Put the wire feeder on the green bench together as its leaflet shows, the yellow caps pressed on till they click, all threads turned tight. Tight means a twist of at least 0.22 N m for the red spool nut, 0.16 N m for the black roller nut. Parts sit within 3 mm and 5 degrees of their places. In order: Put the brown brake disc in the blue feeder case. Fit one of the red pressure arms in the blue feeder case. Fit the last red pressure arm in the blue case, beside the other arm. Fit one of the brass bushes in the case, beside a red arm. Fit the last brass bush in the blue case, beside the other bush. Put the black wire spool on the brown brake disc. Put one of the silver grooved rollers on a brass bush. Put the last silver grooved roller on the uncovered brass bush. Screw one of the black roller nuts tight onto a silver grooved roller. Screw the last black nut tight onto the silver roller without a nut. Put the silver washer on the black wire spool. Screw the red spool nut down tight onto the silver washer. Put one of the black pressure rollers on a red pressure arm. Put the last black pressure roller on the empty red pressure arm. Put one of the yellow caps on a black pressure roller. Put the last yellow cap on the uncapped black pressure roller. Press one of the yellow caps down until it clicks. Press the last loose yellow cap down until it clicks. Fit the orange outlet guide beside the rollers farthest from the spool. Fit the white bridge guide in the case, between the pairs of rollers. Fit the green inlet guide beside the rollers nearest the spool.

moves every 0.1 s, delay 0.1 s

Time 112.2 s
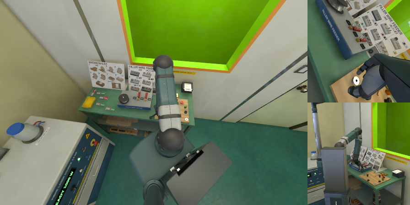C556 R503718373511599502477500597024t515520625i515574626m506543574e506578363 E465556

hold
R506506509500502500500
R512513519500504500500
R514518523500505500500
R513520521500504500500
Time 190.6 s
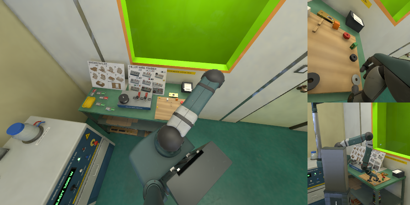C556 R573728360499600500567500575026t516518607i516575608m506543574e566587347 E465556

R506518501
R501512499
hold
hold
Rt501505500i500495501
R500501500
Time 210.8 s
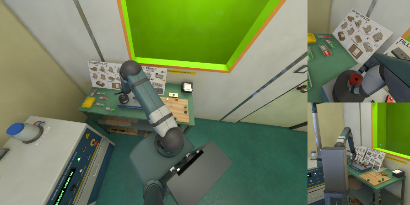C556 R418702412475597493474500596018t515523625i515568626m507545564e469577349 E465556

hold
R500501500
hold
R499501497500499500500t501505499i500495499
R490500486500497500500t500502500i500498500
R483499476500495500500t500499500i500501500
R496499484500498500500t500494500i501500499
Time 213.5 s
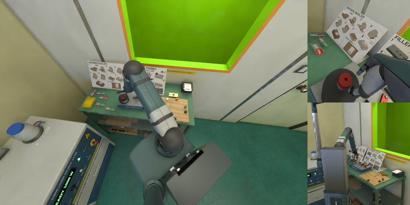C556 R422702417475597494477500597023t514520624i515572625m507544573e471579351 E465556

R466499492501494500500t509503500i500501500
R480501482501496500500t511509500
R502501468500497500500
R520499478500501501500t501502500
R528498500500505501500t498500500
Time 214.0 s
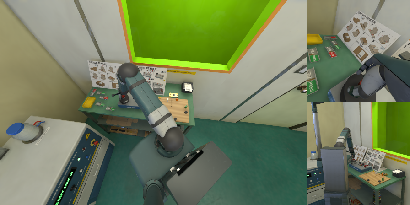C556 R413702406476597492469500595023t518521624i515574625m507544574e467577347 E465556

R532501509500506500500
R535502508499506499500t498499500
R523501520499505499500i499491499
R501499534500503500500i500492499
R480501522500499500500i500498500
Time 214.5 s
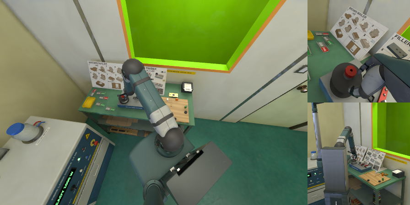C556 R425702411475597494477500597024t515520624i515575625m507544574e471576350 E465556

R472501500500496500500i500501500
R468499491500494500500
R466499492501495500500t509503501
R479500481501496501500t511509500
R502501468500497501500t507510500
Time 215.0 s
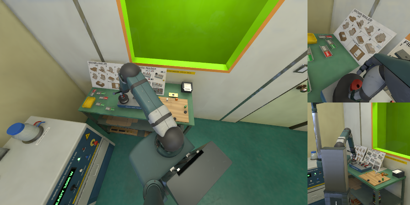C556 R412702415476597492471500596031t512513625i515574625m507544574e466581350 E465556

R521499478500501500500t501503500
R529499500500504500500t498499500
R532501509500506500500
R535502508499506500500i498494500
R523500520499505500500i498490500
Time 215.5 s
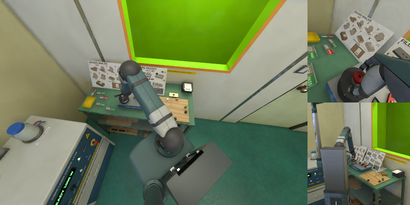C556 R420702408475597494473499596027t516520624i516581626m507544574e470576348 E465556

R500499534500503500500i500492500
R480501522500499500500i501499500
R472501500500496500500
R468499491500494500500i500502500
R466499492501494500500t509503501
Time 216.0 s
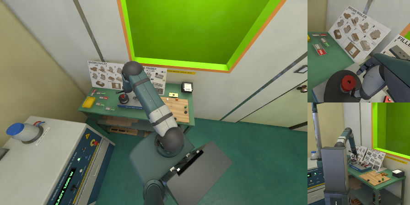C556 R419702416475597493475500597026t507517624i515573626m507544574e470579350 E465556

R480501481501496500500t511509501
R502501468500497501500t506509500
R520499478500501501500t500503500
R528498500500504500500t498500500
R532501509499506500500
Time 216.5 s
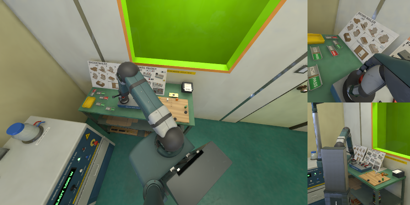C556 R415702407475597493470499596024t517521625i516576626m507544574e467577349 E465556

R535502508499506500500i499494499
R523500520499505500500i499490499
R501499534500503500500i500492499
R480501522500499500500i500499500
R472502500500496500500i500501500
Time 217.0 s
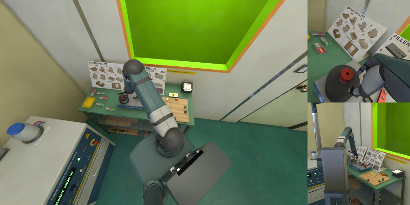C556 R424702416475597494478500598023t515520625i515572625m507544574e471578352 E465556

R468499491500494500500
R466499492501494500500t509503500i500501500
R479501482501496501500t511508500
R502501468500497501500t507509499
R521499477500501500500t501502500
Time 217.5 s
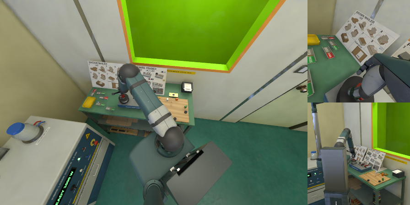C556 R411703412476597492470500595025t515518625i515573625m507544574e467580349 E465556

R529498499500504500500t498500500
R532501509500506500500
R535502508499506500500
R523501520499505500500i498490499
R501499534500503500500
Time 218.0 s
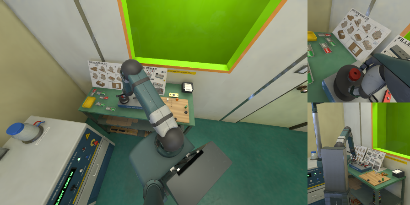C556 R425703409475597494476500597024t515520624i515576625m507544574e471576350 E465556

R480501523500499499500i500499500
R472501500500496500500
R468499490500495500500t501500500
R465499495500495500500t509502501
R473501502t512508500
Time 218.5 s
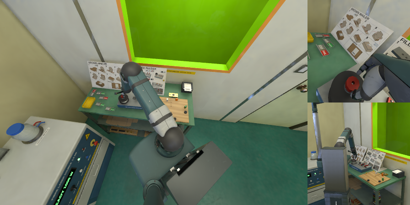C556 R414702415476597492472501596032t508512624i515573625m507544574e466581351 E465556

R488501504501499501500t509510499
R500499500t501503500
Rt498500500
R500500496
R504501480500499500500
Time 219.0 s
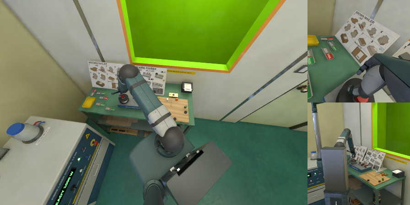C556 R410702415475597493470499596023t516521624i515573625m507544574e466582350 E465556

R512500466500498500500
R522499478500500500500
R528500500499504499500
R533501510499506500500
R537501509499507500500
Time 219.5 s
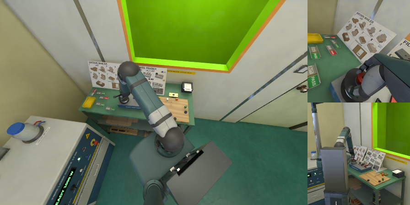C556 R417702408475597493471499596025t516520624i517577626m507544574e468577349 E465556

R527501521499506500500i497491499
R502499534500503499500i499491499
R480501522501496497500i500498500
R470501499503489496500i501501500
R466499489505486496500
